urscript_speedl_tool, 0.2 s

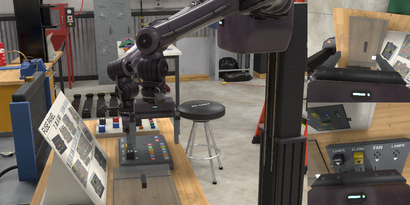R -102 529 1348, 0 100 0, -10 0 100, 27. L -8 402 1061, 0 100 0, -99 0 -10, 110. Base. Camera 565, -1 26 96, 100 3 0

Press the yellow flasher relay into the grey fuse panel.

speedl(in_tool([0.000, 0.000, 0.000, 0.00, 0.00, 0.00]), a=5) # right
rq_move(167) # right
speedl(in_tool([0.000, 0.000, 0.000, 0.00, 0.00, 0.00]), a=5) # left
rq_move(0) # left
set_base([0.000, 0.000, 0.00])
